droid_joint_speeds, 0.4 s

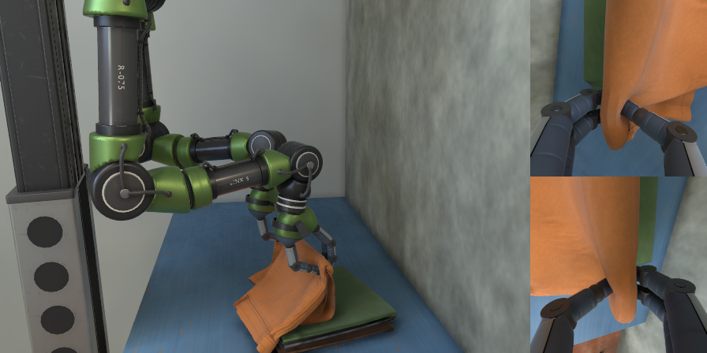R joints -12 -13 110 -1 -109 4, 413 -161 962, 47 4 -88, 87 13 47, 4, tips 0 -8 142, 12 12 145, -12 13 145. L joints -36 -7 104 9 -105 46, 393 25 962, 47 5 -88, -87 -13 -47, 3, tips 0 8 141, 12 -12 145, -12 -11 145. Torso joints 823. Base. Camera 101 -1098 1408, 20 95 -24, 98 -22 -3

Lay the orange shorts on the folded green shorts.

[0.02, 0.17, -0.22, 0.00, -0.08, -0.02, 1.00, 0.000, 0.000, 0.000, 0.000, 0.000, 0.000, 0.000, 0.000, 0.000, 0.12, 0.13, -0.19, 0.08, -0.05, -0.11, 1.00, 0.000, 0.000, 0.000, 0.000, 0.000, 0.000, 0.000, 0.000, 0.000, 0.000, 0.000, 0.000, 0.000]
